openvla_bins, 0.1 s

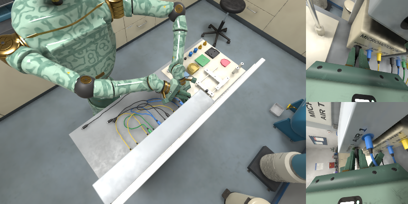R 181 -31 781, 90 29 32, -43 70 57, 13. L 197 3 895, 31 89 35, -70 46 -54, 12. Base. Camera 855, 4 -42 -91

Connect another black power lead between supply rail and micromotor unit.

128 128 128 128 128 128 0 128 128 128 128 128 128 0 128 128 128
